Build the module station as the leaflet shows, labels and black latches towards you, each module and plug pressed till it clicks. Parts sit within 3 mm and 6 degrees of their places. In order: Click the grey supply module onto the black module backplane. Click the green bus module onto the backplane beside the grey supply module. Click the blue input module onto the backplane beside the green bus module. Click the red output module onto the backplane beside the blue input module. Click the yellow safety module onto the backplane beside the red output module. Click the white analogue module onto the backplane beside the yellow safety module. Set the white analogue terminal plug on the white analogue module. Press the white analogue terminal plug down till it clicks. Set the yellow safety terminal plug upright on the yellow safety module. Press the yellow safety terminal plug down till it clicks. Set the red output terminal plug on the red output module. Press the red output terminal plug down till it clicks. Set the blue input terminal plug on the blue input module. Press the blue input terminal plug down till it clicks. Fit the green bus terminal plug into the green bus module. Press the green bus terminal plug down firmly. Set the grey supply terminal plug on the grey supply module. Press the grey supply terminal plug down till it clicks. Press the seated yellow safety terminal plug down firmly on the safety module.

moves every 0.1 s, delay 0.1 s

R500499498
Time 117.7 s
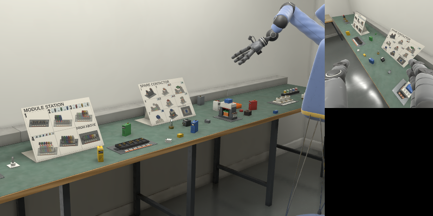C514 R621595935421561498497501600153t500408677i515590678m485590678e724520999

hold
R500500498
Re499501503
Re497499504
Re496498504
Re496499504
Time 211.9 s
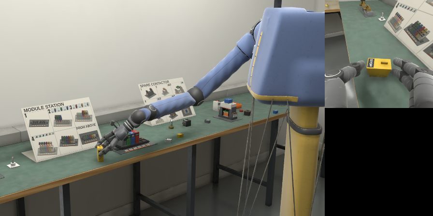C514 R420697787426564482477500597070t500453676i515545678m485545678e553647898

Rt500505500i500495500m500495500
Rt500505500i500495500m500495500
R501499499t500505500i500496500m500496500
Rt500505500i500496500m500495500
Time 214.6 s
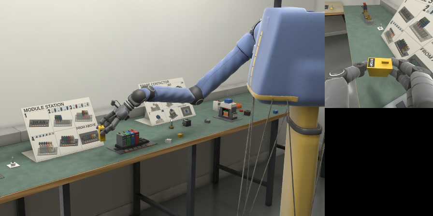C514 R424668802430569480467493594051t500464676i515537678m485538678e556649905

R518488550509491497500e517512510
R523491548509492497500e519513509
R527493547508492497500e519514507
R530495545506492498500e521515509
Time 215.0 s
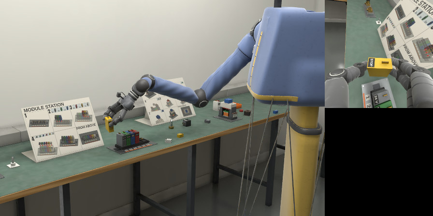C514 R434664823435574480454484588051t500464676i515537678m485538678e564655911

R534496544505493499500e523514512
R538497541502494499500e526513517
R540499538499494499500
R543502536496493500500
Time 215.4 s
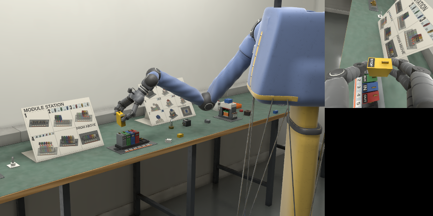C514 R450663841438574475446482582051t500464676i515537678m485538678e577661919

R545503532493493500500
R546505529489493501500
R543508525486492501500
R532515517488494500500
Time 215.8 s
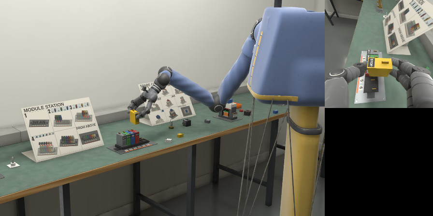C514 R469665854440568457437493578051t500464676i515537678m485538678e601668933

R518523509493497500500
R508530502497499500500
R503531500
R501529499
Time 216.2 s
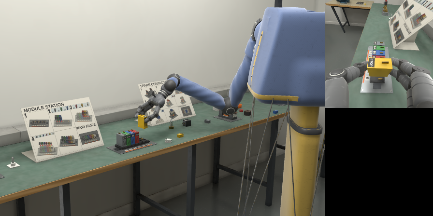C514 R474678856442565451435499576051t500464676i515537678m485538678e614673933

R501525499
R502515500500500501500
hold
hold
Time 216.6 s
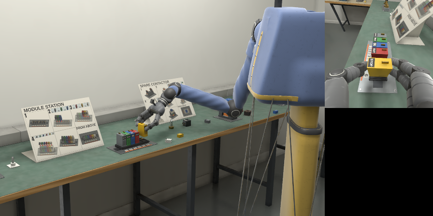C514 R474685856441565451435499576051t500464676i515537678m485538678e620674932

hold
Rt500543482m500462487
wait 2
R496499495
R492500491
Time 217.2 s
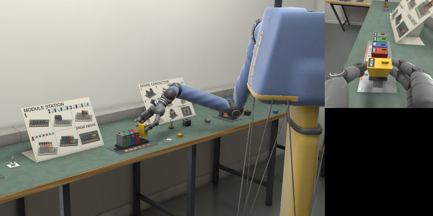C514 R474685856441565451435498576051t500464676i515537678m485538678e619675931

R490501489
R490501490499500500500
R491502491
R494505494
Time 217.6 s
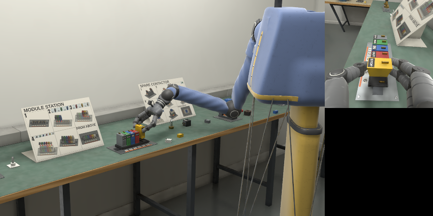C514 R469686852442564450435499576051t500464676i515537678m485538678e615675927

R498507496
R500509498
R501509499
R501508499
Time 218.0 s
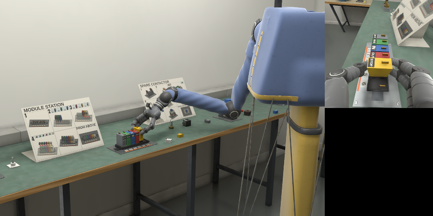C514 R467691851441564450435499576051t500464676i515537678m485538678e616676926

R501510498
R501515498
R501519498t500544480i500464488m500463488
R501522499
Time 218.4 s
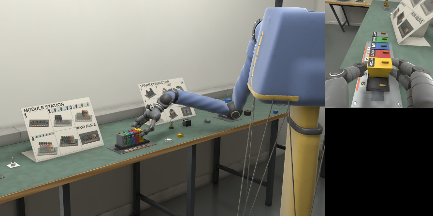C514 R467693851441564450435499576051t500464676i515537678m485537678e617676926

R501519498
hold
R500519498501500498500
hold
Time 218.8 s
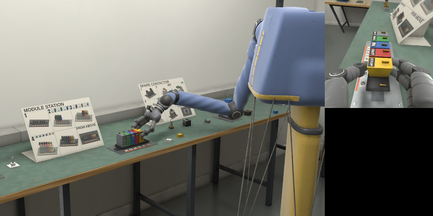C514 R467693851440563450435499576051t500465675i515538678m485538677e618676925

R501518498
R501514498
R500509498
R500505498
R501501498t500534487i500472492m500472492
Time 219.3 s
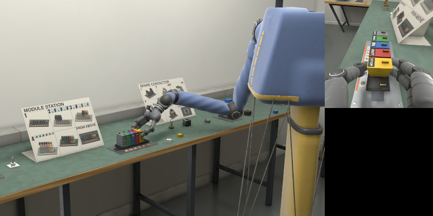C514 R467693851441564450435499576051t500464675i515537678m485538678e617676926

R501500498t500512497i500490498m500490498
Rt500499500i500501500m500501500
Rt500498500i500502500m500502500
Rt500498500i500503500m500503500
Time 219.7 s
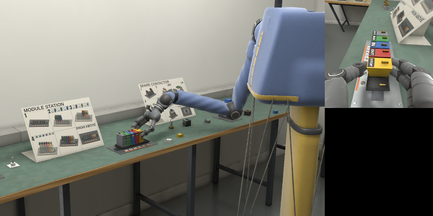C514 R467693851441564451435499576056t500462675i515539678m485540678e617676926

Rt500497500i500504500m500504500
Rt500489500i500510500m500510500
R501499499t500489501i500508500m500508500
Rt500492501m500505500
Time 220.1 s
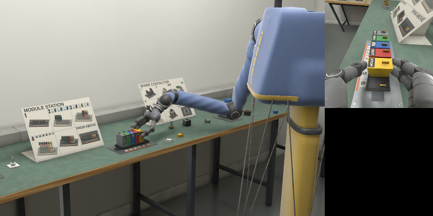C514 R467693851441564450435499576074t500452676i515548678m485548678e617676925

hold
hold
hold
R501486499
R502472500t500496500i500504500m500504500
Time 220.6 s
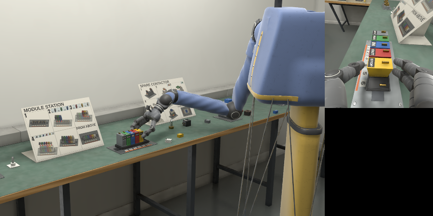C514 R467691851441564450435499576076t500450676i515549678m485548678e616676926

R504466507502500501500t500495500i500505500m500505500
R508467517504499503500
R514473531507499505500
R519481541509499506500
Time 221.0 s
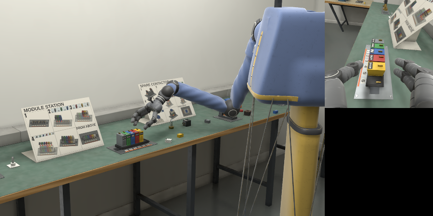C514 R471678859439564454435492576085t500445676i515553678m485553678e615673934

R522487546509499506500
R522490547509499505500
R523492546508499505500
R524493546507499504500
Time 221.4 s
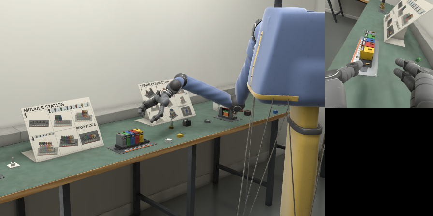C514 R482673883434565462435475572086t500445676i515553678m485553678e628668949

R525494545506499503500
R525494545506499503500
R525495546506499503500e537485528
R526495546505500502500e537484526
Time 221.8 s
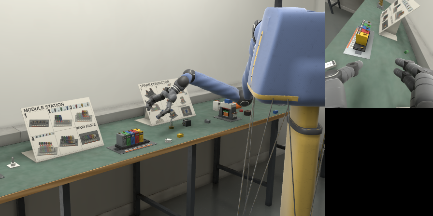C514 R491671901431565467435467569086t500445676i515553678m485553678e644661963

R527496545504500501500e538482525
R528496544504500501500
R528496544504500500500
R528496544504500500500
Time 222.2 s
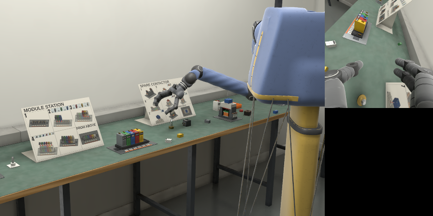C514 R503669921431566470436462567086t500445676i515553678m485553678e661653974

R528497544504501500500
R529497544503501499500
R530497543503501499500
R530497543503502499500e537483506
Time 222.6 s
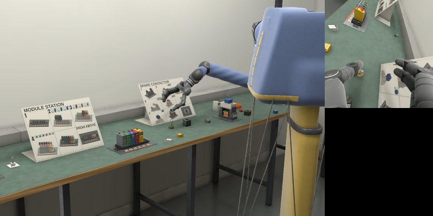C514 R516668941431568474436460565086t500445676i515553678m485553678e678643981

R531498542502502498500e535485503
R531498542502502498500e533483503
R531498543502502498500
R532498542502503498500
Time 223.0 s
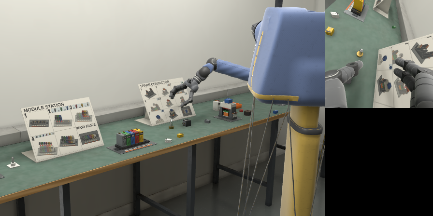C514 R530667961432570477437460566086t500445676i515553678m485553678e693636982

R532498542502503497500
R532498541501503497500
R532498541500503497500
R533498541501503496500
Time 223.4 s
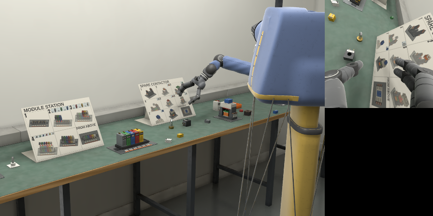C514 R546667982434573481438462568086t500445676i515553678m485553678e705629981

R533498541501503496500
R534499541500504496500
R534499540499504496500
R534499540499504496500
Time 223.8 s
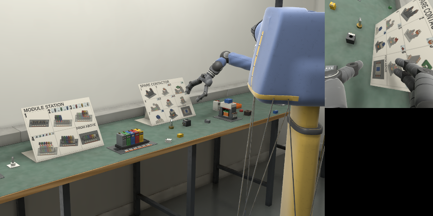C514 R559667998437576484439465571086t500445676i515553678m485553678e714623981

R534499539498504496500
R534499539497504496500
R535499539497504496500
R535499539496504497500
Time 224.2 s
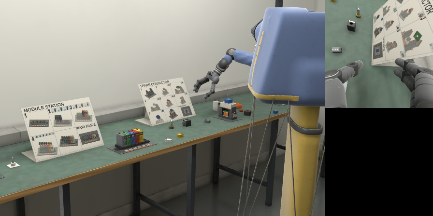C514 R577666999441579484442472577086t500445676i515553678m485553678e721617981

R535500539495504497500
R535500539493504497500
R535500540491504497500
R536501539490504498500
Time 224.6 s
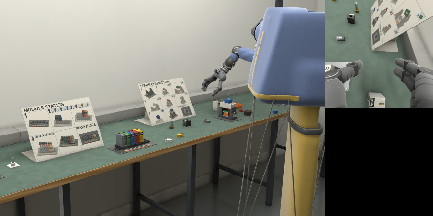C514 R593667999442578477446484583086t500445676i515553678m485553678e723611983

R535501538488503499500
R533501535487502499500e489475522
R524503526490502499500e492471522
R514506515493501500500e495473517
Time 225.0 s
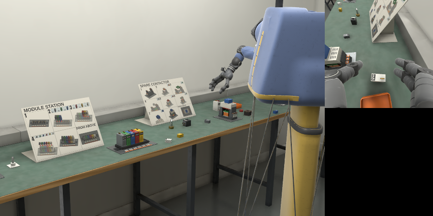C514 R606668999441573466449499586086t500445676i515553678m485553678e722602990

R506504506e495483512
R502500501
hold
hold
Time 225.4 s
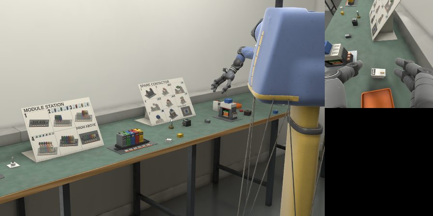C514 R607669999441572465449500586086t500445676i515553678m485553678e722598992

hold
hold
R498499499
R497499498
hold
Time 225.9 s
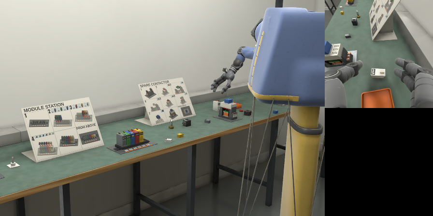C514 R606669999441572465449500586086t500445676i515553678m485553678e722598992

hold
R491498487505498498500e503485505
R481498474509494496500e506481504
R476497464512492495500e502488504
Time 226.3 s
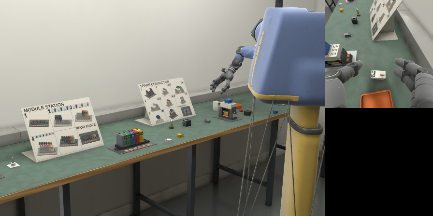C514 R601669999446578468444495582086t500445676i515553678m485553678e724594992

R474497462513491495500
R473497461513489495500
R473499461513488494500e486499510
R474499462512487494500e482499512
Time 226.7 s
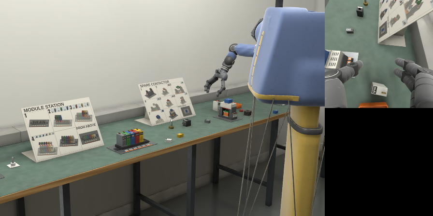C514 R589669999458588477430485570086t500445676i515553678m485553678e722592994

R474498463510486495500e479492516
R475498464509486495500
R476498466509485495500
R477498468508484496500
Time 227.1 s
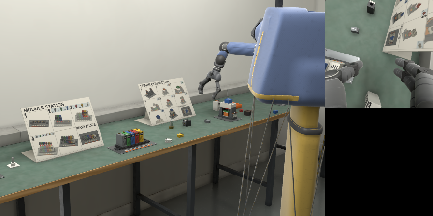C514 R579669999469594482415482550086t500445676i515553678m485553678e712587999

R478498469508484496500
R480498470507484496500
R482498472506484495500e464477521
R484499475506484495500e462475520
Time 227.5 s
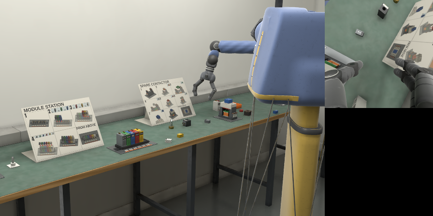C514 R571669999479597486406483529086t500445676i515553678m485553678e697578999

R485499477505483496500
R486499479504483496500e464484514
R488498481504483496500
R490498484504483496500
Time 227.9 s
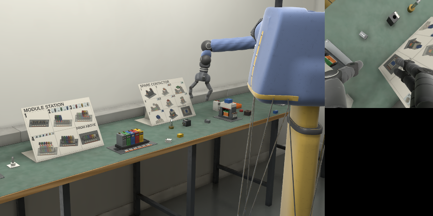C514 R565670992488599489401489502086t500445676i515553678m485553678e680569999

R491498486504483496500e467484509
R493499488504483497500e470490506
R494499490503483497500
R496499492503483496500
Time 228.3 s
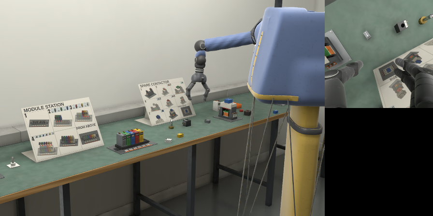C514 R561670987496600493403495475086t500445676i515553678m485553678e666562999

R497499493503483496500
R499499495502483496500e477488502
R500499498502482497500e481489502
R501499501502481497500
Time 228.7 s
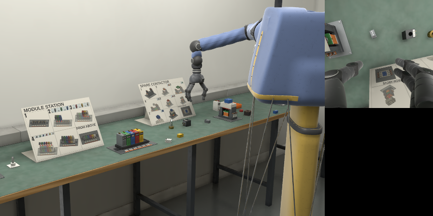C514 R560670986503600497413501451086t500445676i515553678m485553678e655555999

R504500503502482496500
R504499505502483496500
R506500506501483496500
R508500508501483496500
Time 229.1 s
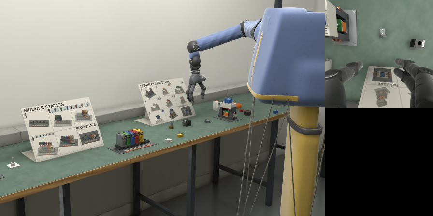C514 R562671989510600500430507429086t500445676i515553678m485553678e649550999

R509500511501483496500
R510500513501482496500
R512500514501482496500
R513500516501483497500
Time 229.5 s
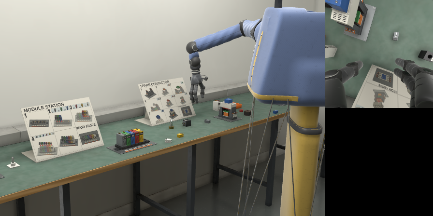C514 R567672996515599505455512411086t500445676i515553678m485553678e649550999

R514500518501484497500
R510500513501489497500
R506499507501494498500e498496501
R504498504501496499500e499494501
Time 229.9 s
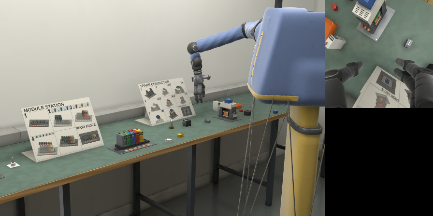C514 R570672999518598508469513406086t500445676i515553678m485553678e652552999

R504499503501496500500e502498501
R505500503500496500500e505502501
R506500503500497500500e506503501
R504499502500498500500
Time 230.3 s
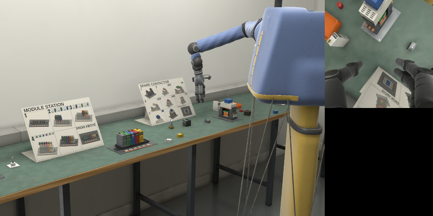C514 R572673999518598509475514404086t500445676i515553678m485553678e654552999

hold
hold
hold
hold
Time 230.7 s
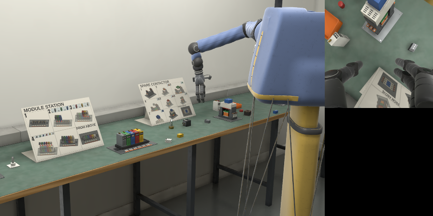C514 R572673999518598509475514404086t500445676i515553678m485553678e654552999

hold
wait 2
R502498499
R503498498
hold
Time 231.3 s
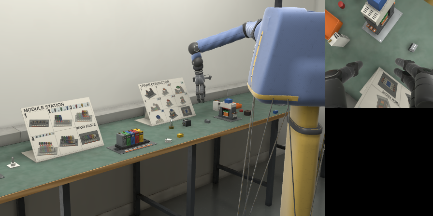C514 R573673999518598509475514404086t500445676i515553678m485553678e654552999

hold
hold
R500495502499505503500
R500490504497510506500
R502489506497514507500e533512497
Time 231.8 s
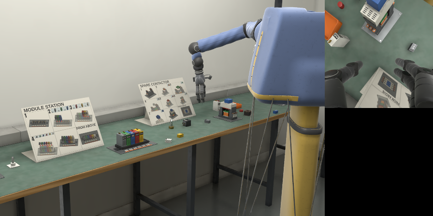C514 R572672999515599507470512405086t500445676i515553678m485553678e660555999

R502491508497516507500e532513496
R501494508496516507500e532517495
R500495507495517507500e532521493
R501495508495517506500e529517493
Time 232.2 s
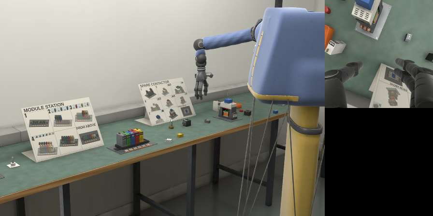C514 R572669999505600499447502415086t500445676i515553678m485553678e674562999

R502496508495517506500
R504498508494517505500
R503497508494517505500
R503497509494517505500
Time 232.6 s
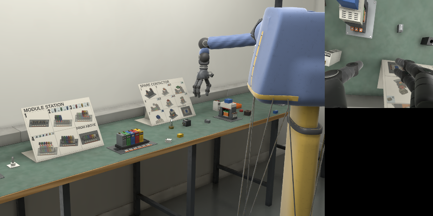C514 R573668999494599489425488435086t500445676i515553678m485553678e685569999

R503497509493517504500
R504498509493517503500
R505498510493517503500e517512492
R505498510493516503500e517507493
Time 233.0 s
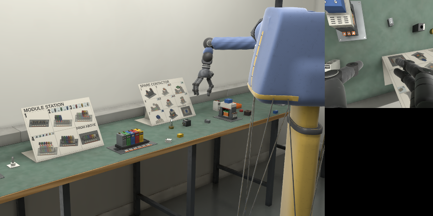C514 R574667999486597482413479455086t500445676i515553678m485553678e693576999

R506498510492516503500e515504494
R507498509492517502500e515507493
R507499510492517502500
R507500511492517502500
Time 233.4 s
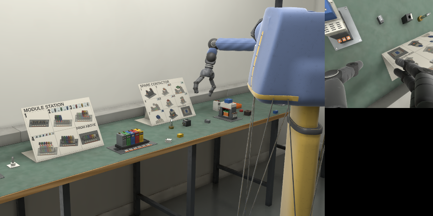C514 R576667999476594474405472485086t500445676i515553678m485553678e700579999

R508499511492517501500
R509499511492516500500
R510500512491516500500
R511501512491516501500
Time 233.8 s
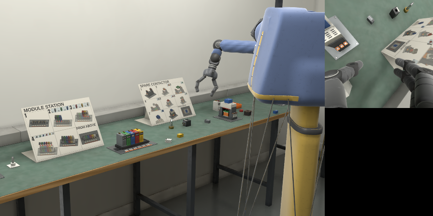C514 R580667999468590469405471513086t500445676i515553678m485553678e705585999

R511501512491516500500
R513501512491516499500
R513501513491516500500e509507493
R515502514491517500500e511504493
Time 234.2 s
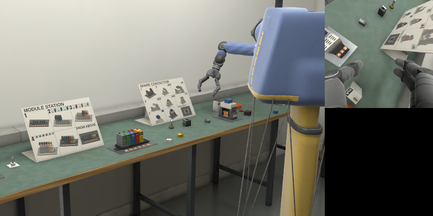C514 R585668999460585466412475540086t500445676i515553678m485553678e710590999

R516502514491516499500e510502494
R518504515491516499500e508505494
R519505515491516499500
R520505516491516499500e509504493
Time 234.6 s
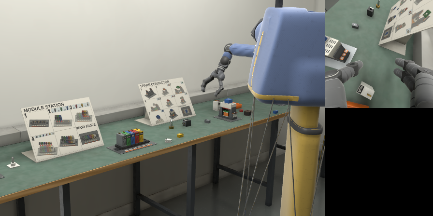C514 R591670999453581465423482561086t500445676i515553678m485553678e716593998

R522507517490516499500e510493497
R524510517490515500500e508496497
R524513517490514500500e504505495
R520517514492512500500
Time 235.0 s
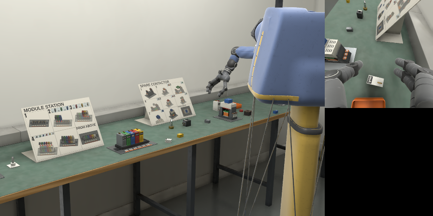C514 R603675999445575464442496581086t500445676i515553678m485553678e721593995

R514518510494508500500
R507511504497504500500
R501503500
hold
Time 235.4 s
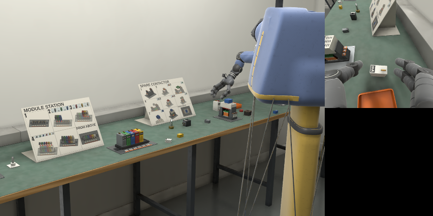C514 R607680999442573464448500586086t500445676i515553678m485553678e721596993

hold
hold
hold
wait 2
R498499499
